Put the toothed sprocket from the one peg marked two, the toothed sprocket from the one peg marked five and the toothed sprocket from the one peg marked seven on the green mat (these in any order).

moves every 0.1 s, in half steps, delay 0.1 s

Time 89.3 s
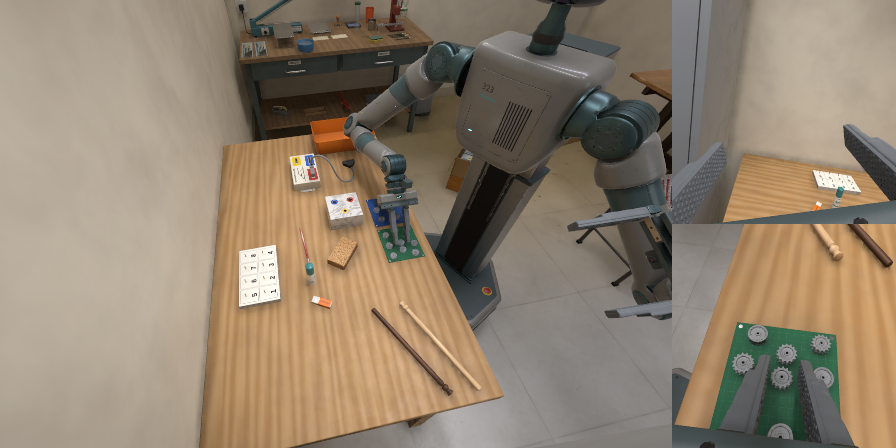C550 R553712408512574434402500482031e519676532 L598604314401507487485465593128e700675338

R482434504
R467424503500498500540
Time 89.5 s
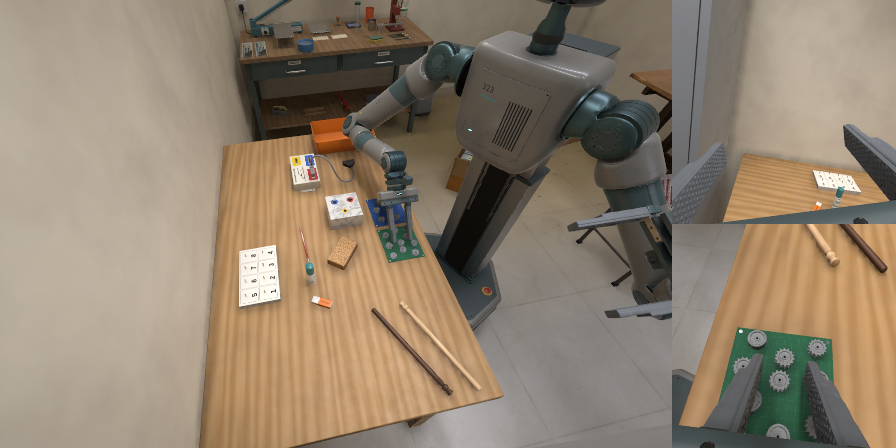C550 R552707408512574434402500482055e516675531 L598604314401507487485465593128e700675338

R447422504500498500540e441444493
R432428505500500500535e437434503
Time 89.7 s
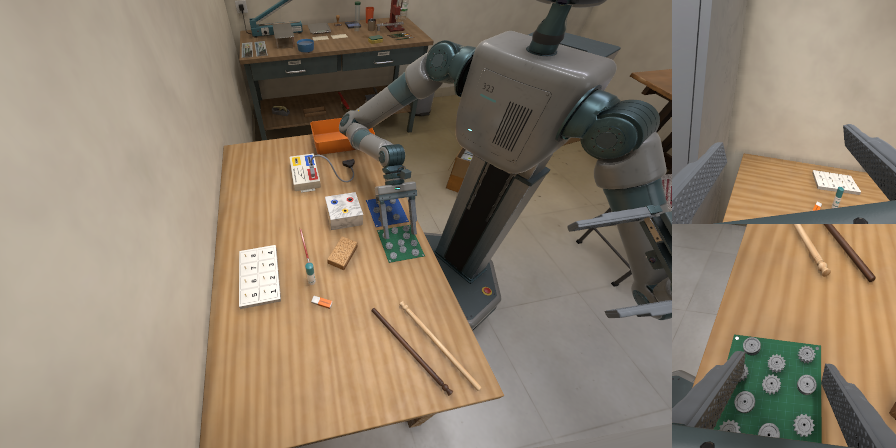C550 R548700408512574434402500482095e512671530 L598604314401507487485465593128e700675338

R430442504e447436511
R435458504500500500508
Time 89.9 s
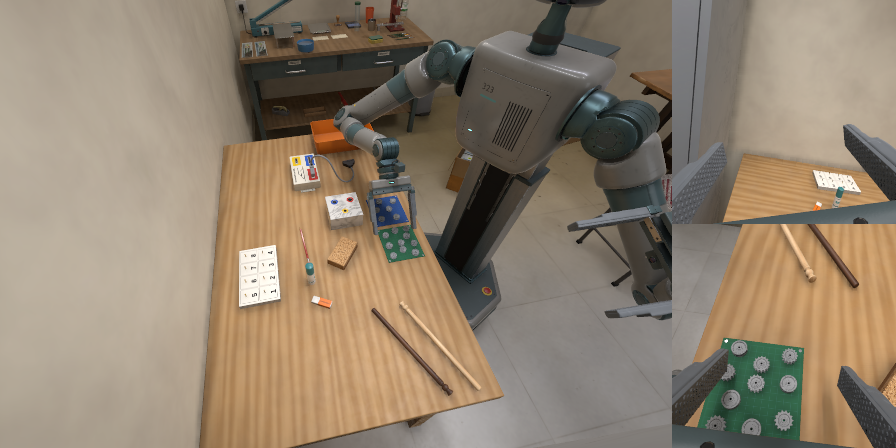C550 R542695408512574434402500482120e507665531 L598604314401507487485465593128e700675338

R452476504
R467486503
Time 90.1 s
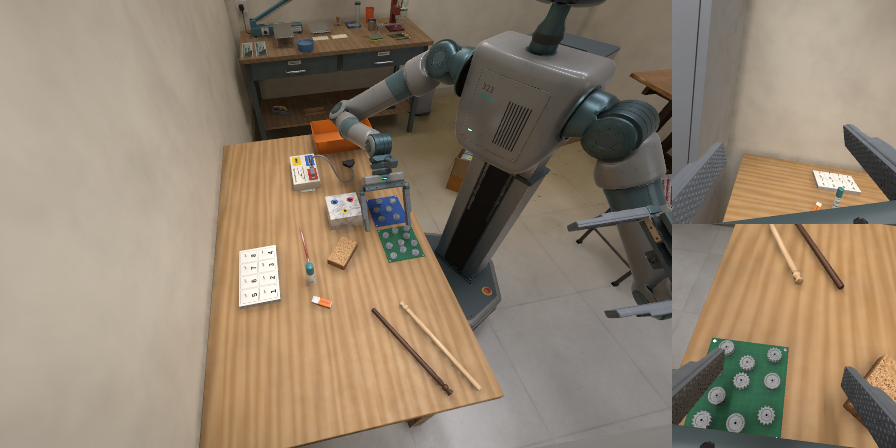C550 R537692409512574434402500482128e504661532 L598604314401507487485465593128e700675338

R482494502
R493496502
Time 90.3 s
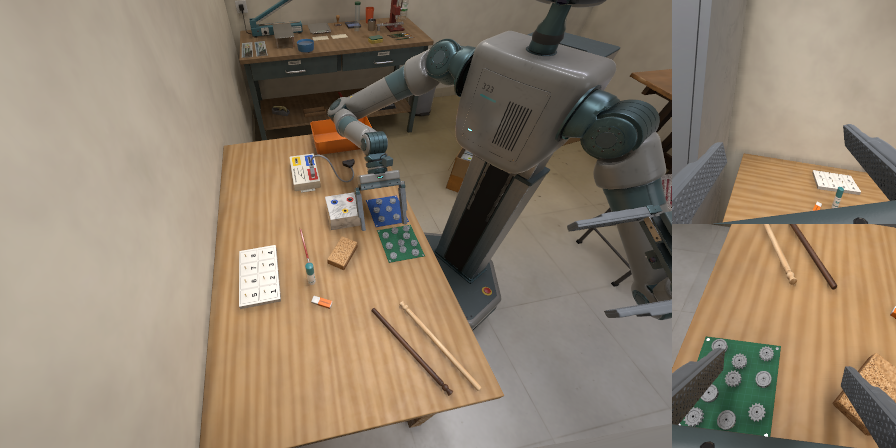C550 R535692409512574434402500482128e503660533 L598604314401507487485465593128e700675338

hold
hold
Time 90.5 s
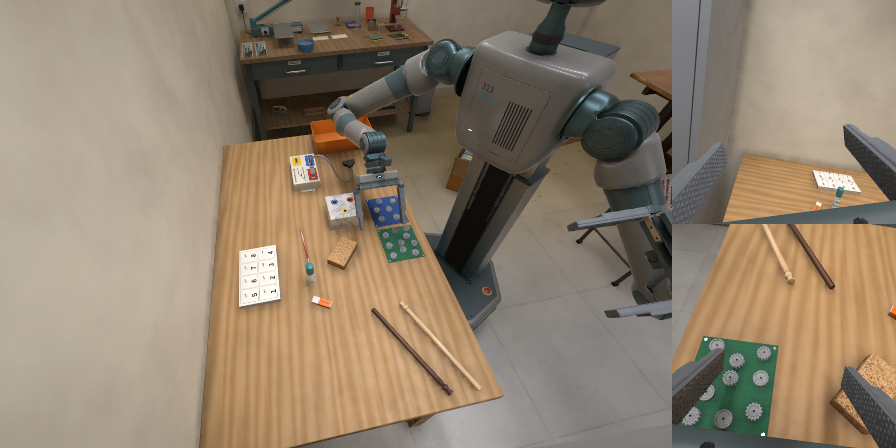C550 R534692409512574434402500482128e503660533 L598604314401507487485465593128e700675338

hold
hold
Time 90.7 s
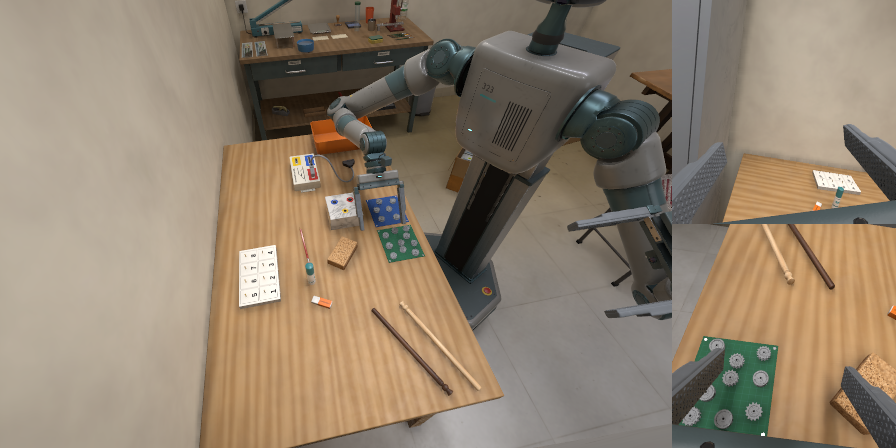C550 R534691409512574434402500482128e503660533 L598604314401507487485465593128e700675338

hold
hold
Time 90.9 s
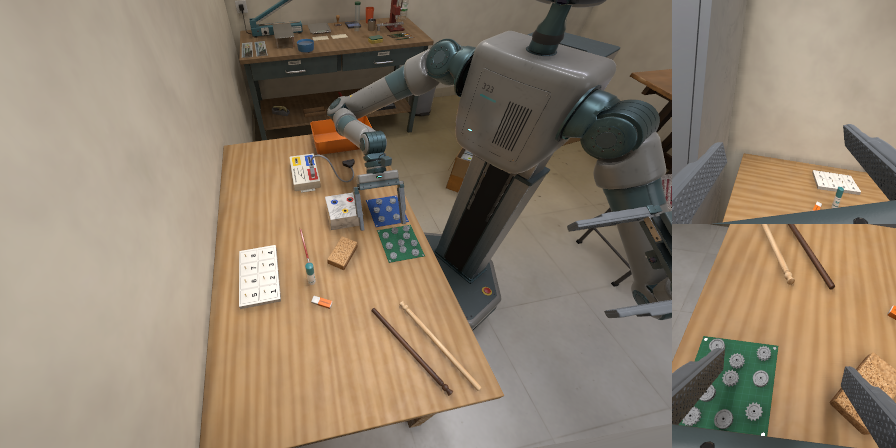C550 R534692409512574434402500482128e503660533 L598604314401507487485465593128e700675338

hold
hold
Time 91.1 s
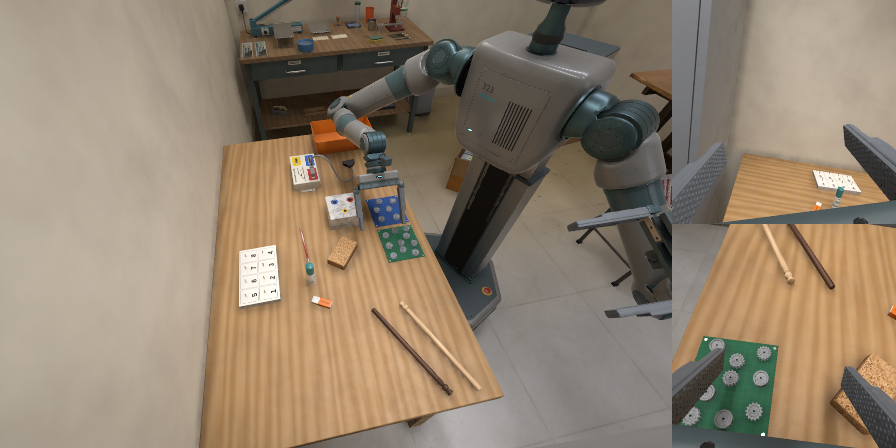C550 R534692409512574434402500482128e503660533 L598604314401507487485465593128e700675338

done
